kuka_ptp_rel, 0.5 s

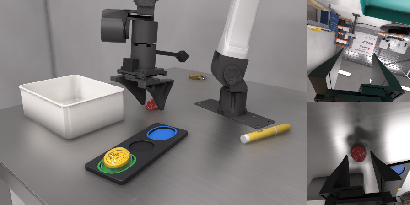R joints -34 -10 137 49 85 -48, 208 -424 18, 10 3 -99, -25 97 0, 58. L joints -1 -48 163 -8 88 2, 350 299 117, 96 -2 -30, 1 100 -4, 75. Camera 593 122 254, -55 -77 -33, -82 58 0

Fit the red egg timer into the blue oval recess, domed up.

R: PTP_REL {A1 0.46, A2 -1.06, A3 -1.30, A4 3.11, A5 0.29, A6 0.09}
R: GRIP(30.8)
